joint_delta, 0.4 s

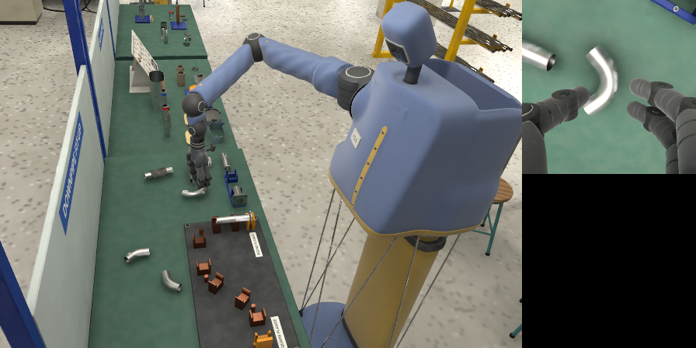R joints 81 71 -99 114 -75 -10 24, 593 -488 92, 0 1 -100, -30 96 1, 46, tips 0 -35 176, 15 34 178, -15 33 177. Torso joints 844. Base. Camera 838 941 1240, -28 -75 -60, -95 29 8

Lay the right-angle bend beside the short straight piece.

R480487496482517487511500t500500500i500500500m500501500 B500500500
